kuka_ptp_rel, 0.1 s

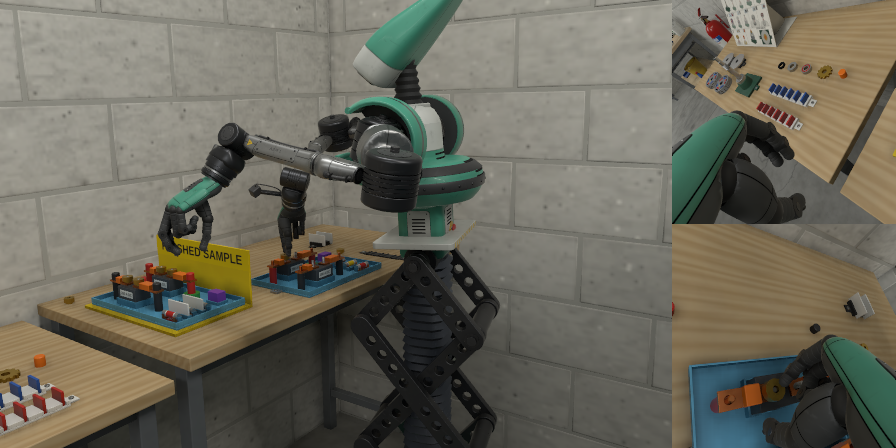R joints 93 13 -107 110 -111 102 -26, 363 -4 91, -4 9 -100, 57 -82 -10, 22, tips 15 21 124, 16 73 126, 6 44 74, -10 40 66, -21 39 59. L joints 109 120 -97 134 57 -81 59, 313 499 224, 0 0 -100, -71 -71 0, 36, tips 15 -21 125, 23 -72 126, 7 -72 126, -10 -40 66, -22 -39 59. Torso joints 326. Base. Camera -406 1478 502, 38 -90 -20, -92 -38 -3

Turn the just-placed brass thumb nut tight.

R: PTP_REL {A1 2.77, A2 2.37, A3 -2.06, A4 4.54, A5 -3.72, A6 -4.43, A7 -7.93}
R: GRIP(21.9)
L: PTP_REL {A1 0.09, A2 -0.05, A3 0.21, A4 0.17, A5 0.10, A6 -0.29, A7 0.07}
L: GRIP(35.9)
SET_torso({t1 -0.8})
